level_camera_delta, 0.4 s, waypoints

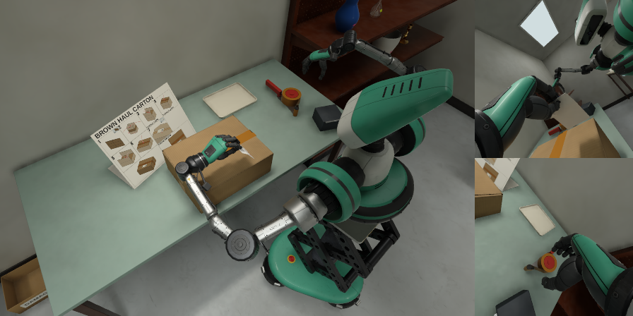R 353 805 1092, -1 100 1, -83 -1 55, 62, tips 15 8 124, 21 85 125, 4 85 125, -12 86 122, -27 88 109. L 3 835 675, 70 51 51, -42 86 -29, 0, tips 17 -46 123, 23 -55 125, 6 -55 125, -12 -47 119, -28 -52 109. Base. Camera 1104, 0 80 60, 100 -1 0

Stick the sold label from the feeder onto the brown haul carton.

R502501500500500500501t500500500i500500500m500500500r500500500l500500500 L502500501500500500500t501474486i496521490m499512494r500500500l500499500 B535537505
